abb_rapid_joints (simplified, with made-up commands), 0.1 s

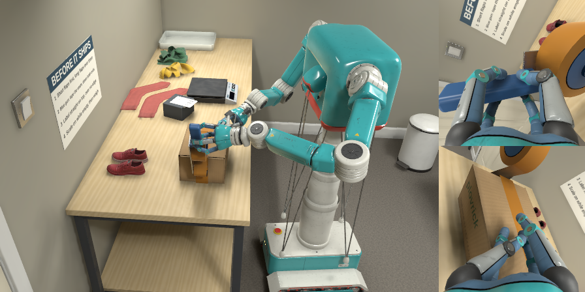R joints 27 4 -45 98 -2 -47 115, 493 86 150, 72 58 -37, 63 -78 1, 0, tips 0 21 112, 18 0 131, 0 24 129, -15 0 130. L joints 32 69 -38 110 12 -27 139, 596 324 274, 93 -29 -23, -34 -91 -25, 26, tips 0 18 122, 19 0 122, 0 -21 122, -22 0 122. Torso joints 504. Base. Camera 594 1446 997, -6 -83 -56, -100 6 1
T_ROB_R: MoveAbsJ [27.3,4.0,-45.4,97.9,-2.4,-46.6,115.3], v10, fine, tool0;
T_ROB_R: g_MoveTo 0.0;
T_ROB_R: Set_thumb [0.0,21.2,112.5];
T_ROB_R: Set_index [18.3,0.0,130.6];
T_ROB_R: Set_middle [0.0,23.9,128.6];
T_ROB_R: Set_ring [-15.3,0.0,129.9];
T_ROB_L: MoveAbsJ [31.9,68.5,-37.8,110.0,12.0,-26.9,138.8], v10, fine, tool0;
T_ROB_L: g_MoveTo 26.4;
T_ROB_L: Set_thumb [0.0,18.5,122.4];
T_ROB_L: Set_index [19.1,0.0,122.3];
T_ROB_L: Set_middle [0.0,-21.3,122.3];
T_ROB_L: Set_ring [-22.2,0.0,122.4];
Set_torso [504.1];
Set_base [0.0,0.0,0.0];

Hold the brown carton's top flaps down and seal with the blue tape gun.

T_ROB_R: MoveAbsJ [27.0,3.9,-45.7,96.3,-2.4,-45.9,115.4], v150, fine, tool0;
T_ROB_R: Set_thumb [0.0,22.1,111.6];
T_ROB_R: Set_index [17.9,0.0,130.5];
T_ROB_R: Set_middle [0.0,21.4,128.0];
T_ROB_R: Set_ring [-59.0,0.0,129.3];
T_ROB_L: MoveAbsJ [31.2,69.3,-37.0,108.7,12.9,-24.7,139.2], v100, fine, tool0;
T_ROB_L: g_MoveTo 11.5;
T_ROB_L: Set_thumb [0.0,-11.6,101.6];
T_ROB_L: Set_index [-21.9,-2.0,85.9];
T_ROB_L: Set_middle [0.0,21.2,84.7];
T_ROB_L: Set_ring [20.7,-2.0,83.3];
Set_base [-0.1,0.0,0.0];
